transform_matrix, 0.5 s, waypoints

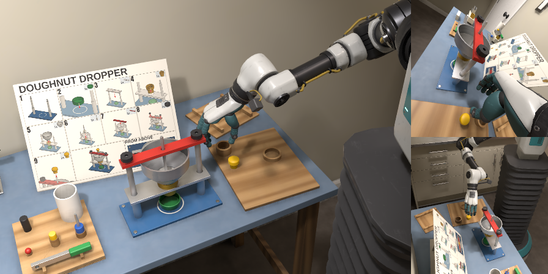R 367 -397 132, -1 0 -100, 100 -5 -1, 44, tips 15 17 124, 21 76 125, 4 76 125, -13 77 122, -28 79 109. Base. Camera 447 649 1000, -3 -78 -63, -99 8 -5
matrix: 0.046 0.999 -0.005 0.367 0.999 -0.046 0.003 -0.397 0.003 -0.006 -1.000 0.132; gripper: 0.044; thumb: 0.015 0.017 0.124; index: 0.021 0.076 0.125; middle: 0.004 0.076 0.125; ring: -0.013 0.077 0.122; little: -0.028 0.079 0.109
base: 0.000 0.000 0.000

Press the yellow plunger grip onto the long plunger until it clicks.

matrix: -0.524 0.852 -0.002 0.340 0.852 0.524 0.000 -0.415 0.001 -0.001 -1.000 0.096; index: 0.022 0.076 0.125
base: 0.000 0.000 -0.001
